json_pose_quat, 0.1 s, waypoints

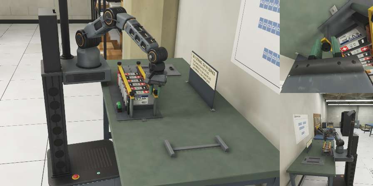R 307 -525 143, 0 0 -100, -83 56 0, 29. Base. Camera -173 -1729 739, 29 86 -42, 95 -30 4
{"arm": {"position": [0.307, -0.525, 0.143], "rotation": [0.003, -0.470, 0.883, 0.001], "gripper": 0.029}, "base": [0.000, 0.000, 0.000]}

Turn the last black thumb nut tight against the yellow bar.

{"arm": {"position": [0.303, -0.537, 0.143], "rotation": [0.002, -0.473, 0.881, 0.001], "gripper": 0.028}, "base": [0.000, 0.000, -0.002]}
